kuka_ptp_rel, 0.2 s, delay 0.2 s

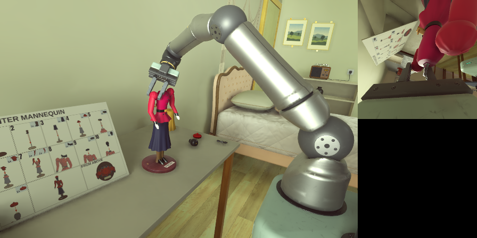R joints -6 43 -43 75 -120 -103 22, 599 -45 316, -7 68 -73, -88 -38 -27, 33. Torso joints 469. Base. Camera 74 651 487, 49 -82 -29, -85 -52 7

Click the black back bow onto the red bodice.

GRIP(45.7)
